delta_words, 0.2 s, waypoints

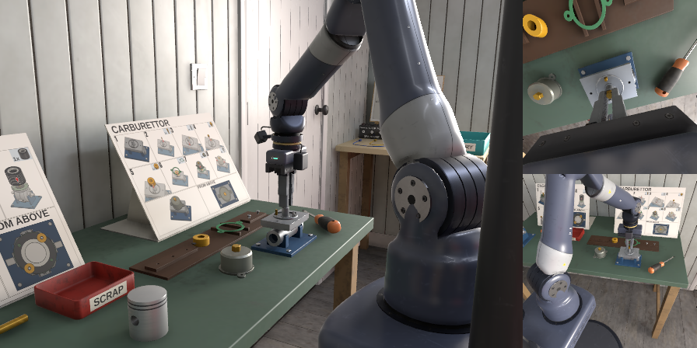R 56 280 1026, 0 100 1, 50 -1 87, 11. Base. Camera 382, 0 21 98, 100 0 0

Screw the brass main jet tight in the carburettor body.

R away 1 cw 30 close 11 B501500500
